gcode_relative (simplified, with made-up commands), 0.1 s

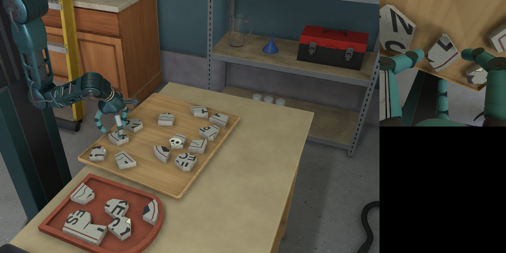R 296 71 63, 0 0 -100, -9 -100 0, 72, tips 0 -44 152, 38 22 152, -38 22 152. Base. Camera 1062 -829 899, -36 72 -59, 90 44 -2

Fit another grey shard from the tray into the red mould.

G91 G1 X0.0 Y-0.5 Z-2.8 A0.0 B0.0 C0.0 S72.2
